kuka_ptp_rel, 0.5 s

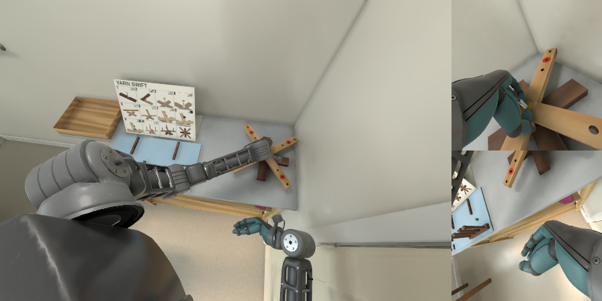R joints 14 14 -49 99 60 -88 54, 252 79 172, -87 36 -33, 46 37 -80, 10, tips 15 34 125, 21 59 125, 4 59 125, -12 60 122. L joints 10 12 -9 79 -14 -60 58, 579 317 63, 8 -8 -99, -75 -66 0, 11, tips 17 -29 107, 18 -63 108, 6 -45 63, -10 -43 56. Torso joints 553. Base. Head 61 62. Camera 192 56 878, 23 41 -88, 87 -49 0

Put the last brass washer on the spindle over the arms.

L: GRIP(18.1)
L: SET_thumb({thumb_x -0.8, thumb_y 10.3, thumb_z 3.0})
L: SET_index({index_x -2.2, index_y -12.2, index_z 2.4})
